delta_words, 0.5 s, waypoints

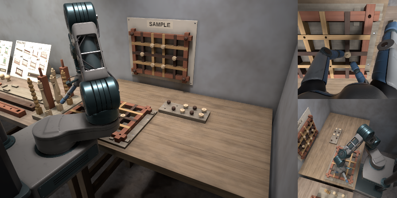R -328 531 963, 0 100 0, -30 0 95, 33, tips 0 -26 157, 124 0 138, 0 26 157, -124 0 138. Base. Camera 1410, -1 48 87, 100 3 0

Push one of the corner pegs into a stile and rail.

R right 29 up 4 away 4 tipaway 0 close 8t500504499i500500500m500493498r500500500 B500500500
